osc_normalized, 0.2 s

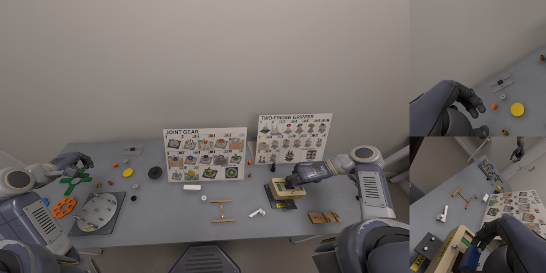R 362 -412 162, 16 8 -98, 0 100 8, 36, tips 15 20 124, 24 71 126, 6 70 125, -10 43 56, -22 41 51. L 411 440 253, 17 3 -98, -97 -17 -17, 18, tips 15 -30 124, 24 -64 125, 6 -63 126, -10 -40 66, -21 -39 59. Base. Head -3 46. Camera 113 -5 727, 69 -3 -72, -5 -100 0

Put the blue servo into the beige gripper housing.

[-0.001, -0.005, -0.052, -0.011, 0.006, 0.014, 0.56, 0.000, 0.000, 0.000, 0.000, 0.000, 0.000, 0.000, 0.000, 0.000, 0.000, 0.000, 0.000, 0.000, 0.000, 0.000, 0.000, 0.000, 0.000, 0.000, 0.000, 0.000, 0.62, 0.000, 0.000, 0.000, 0.000, 0.000, 0.000, 0.000, 0.000, 0.000, 0.000, 0.000, 0.000, 0.000, 0.000, 0.000, 0.000, 0.000, 0.000, 0.000, 0.000]
